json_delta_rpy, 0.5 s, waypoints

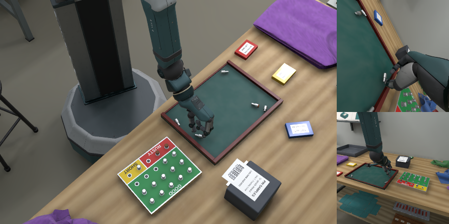R 624 167 41, 24 -15 -96, 83 54 12, 12, tips 15 27 124, 15 65 125, 6 43 73. Camera 1164 -145 1133, -50 19 -84, 38 93 -1

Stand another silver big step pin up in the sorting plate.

{"arm": {"position": {"x": 1.9, "y": -2.4, "z": -0.3}, "rotation": {"roll": 32.7, "pitch": 20.1, "yaw": -34.7}, "grip": 0.11, "thumb": {"thumb_x": 0.0, "thumb_y": 1.2, "thumb_z": 0.6}, "index": {"index_x": 0.0, "index_y": 0.1, "index_z": -0.1}, "middle": {"middle_x": 0.0, "middle_y": 0.6, "middle_z": 1.0}}}
